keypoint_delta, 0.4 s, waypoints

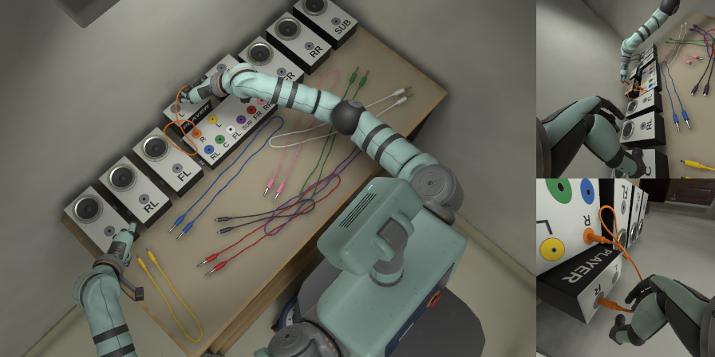R -226 1279 729, -52 58 63, -77 -1 -63, 12, tips 14 22 91, 14 57 91, 5 36 62. L -327 1211 269, -3 97 24, -15 23 -96, 35, tips 13 -7 95, 12 -74 98, 6 -37 62. Base. Camera 1421, 0 94 34, 100 0 0

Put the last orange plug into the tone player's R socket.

R529476479508509498500507494t500500500i499501500m500500499 L510549491456496489493500505t500509508i500492507m500500500 B500500500
